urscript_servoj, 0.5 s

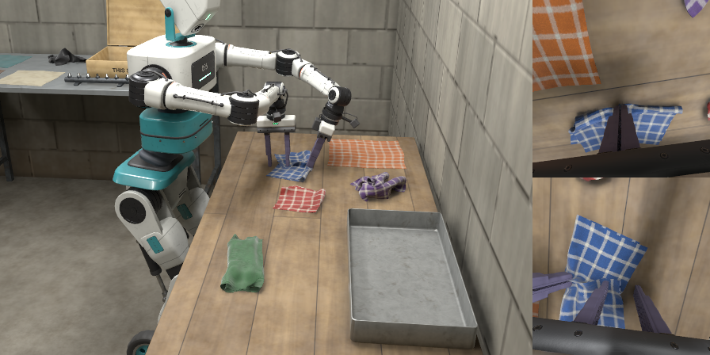R joints 84 3 -95 94 80 -84 -8, 385 66 17, 6 1 -100, -98 -18 -7, 50. L joints 86 13 -98 57 108 -92 -127, 495 82 21, -34 -6 -94, 18 -98 0, 2. Torso joints 333. Base. Camera 914 -1910 876, -25 88 -41, 96 28 0
servoj([1.4618, 0.0519, -1.6589, 1.6461, 1.3892, -1.4737, -0.1412]) # right
rq_move(155) # right
servoj([1.5002, 0.2218, -1.7121, 0.9908, 1.8837, -1.6071, -2.2105]) # left
rq_move(251) # left
set_torso([0.333])
set_base([0.000, 0.000, 0.0000])

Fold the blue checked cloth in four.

servoj([1.4563, 0.0485, -1.6616, 1.6239, 1.3856, -1.4673, -0.1586]) # right
rq_move(179) # right
servoj([1.4996, 0.2210, -1.7120, 0.9884, 1.8839, -1.6072, -2.2117]) # left
rq_move(255) # left
set_base([0.000, 0.000, 0.0003])
